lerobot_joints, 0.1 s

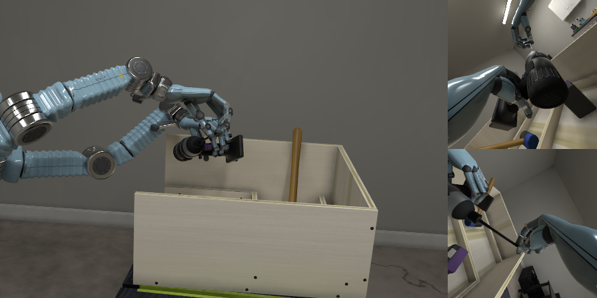R joints 150 32 -105 50 96 -51 18, 779 77 384, 36 -27 -89, 85 49 20, 2, tips 16 79 126, 25 97 127, 7 98 127, -12 93 123, -27 95 106. L joints 87 46 30 49 69 -90 -58, 767 291 261, 40 -31 -86, -53 69 -49, 50, tips 16 -49 128, 24 -112 128, 6 -119 128, -12 -125 123, -28 -120 107. Torso joints 171. Camera 844 -1380 766, -2 96 -28, 100 4 6
{"right_j1.pos": 149.8, "right_j2.pos": 31.5, "right_j3.pos": -105.1, "right_j4.pos": 49.6, "right_j5.pos": 96.0, "right_j6.pos": -51.1, "right_j7.pos": 18.4, "right_grip.pos": 2, "right_thumb_x.pos": 16.1, "right_thumb_y.pos": 79.4, "right_thumb_z.pos": 126.4, "right_index_x.pos": 25.2, "right_index_y.pos": 97.2, "right_index_z.pos": 127.0, "right_middle_x.pos": 6.8, "right_middle_y.pos": 98.1, "right_middle_z.pos": 127.3, "right_ring_x.pos": -11.5, "right_ring_y.pos": 92.7, "right_ring_z.pos": 122.8, "right_little_x.pos": -27.4, "right_little_y.pos": 94.6, "right_little_z.pos": 106.1, "left_j1.pos": 86.7, "left_j2.pos": 45.5, "left_j3.pos": 29.9, "left_j4.pos": 48.7, "left_j5.pos": 68.9, "left_j6.pos": -90.0, "left_j7.pos": -58.0, "left_grip.pos": 46, "left_thumb_x.pos": 16.0, "left_thumb_y.pos": -49.4, "left_thumb_z.pos": 128.5, "left_index_x.pos": 23.9, "left_index_y.pos": -111.7, "left_index_z.pos": 128.2, "left_middle_x.pos": 6.3, "left_middle_y.pos": -119.4, "left_middle_z.pos": 128.5, "left_ring_x.pos": -11.8, "left_ring_y.pos": -124.8, "left_ring_z.pos": 123.4, "left_little_x.pos": -27.9, "left_little_y.pos": -120.1, "left_little_z.pos": 106.8, "t1.pos": 171.2}

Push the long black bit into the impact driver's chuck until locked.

{"right_j1.pos": 150.1, "right_j2.pos": 31.5, "right_j3.pos": -105.3, "right_j4.pos": 50.9, "right_j5.pos": 95.4, "right_j6.pos": -50.9, "right_j7.pos": 19.8, "right_grip.pos": 0, "right_thumb_x.pos": 16.0, "right_thumb_y.pos": 85.6, "right_thumb_z.pos": 124.4, "right_index_x.pos": 24.4, "right_index_y.pos": 92.8, "right_index_z.pos": 125.6, "right_middle_x.pos": 6.6, "right_middle_y.pos": 95.7, "right_middle_z.pos": 126.7, "right_ring_x.pos": -11.5, "right_ring_y.pos": 92.3, "right_ring_z.pos": 123.0, "right_little_x.pos": -27.3, "right_little_y.pos": 94.8, "right_little_z.pos": 106.0, "left_j1.pos": 86.9, "left_j2.pos": 45.7, "left_j3.pos": 29.8, "left_j4.pos": 48.7, "left_j5.pos": 69.0, "left_j6.pos": -90.2, "left_j7.pos": -57.3, "left_grip.pos": 33, "left_thumb_x.pos": 14.5, "left_thumb_y.pos": -61.1, "left_thumb_z.pos": 128.1, "left_index_x.pos": 23.6, "left_index_y.pos": -105.9, "left_index_z.pos": 126.2, "left_middle_x.pos": 5.7, "left_middle_y.pos": -109.4, "left_middle_z.pos": 125.1, "left_ring_x.pos": -11.3, "left_ring_y.pos": -120.8, "left_ring_z.pos": 123.4, "left_little_x.pos": -27.2, "left_little_y.pos": -117.2, "left_little_z.pos": 107.7, "t1.pos": 171.6}
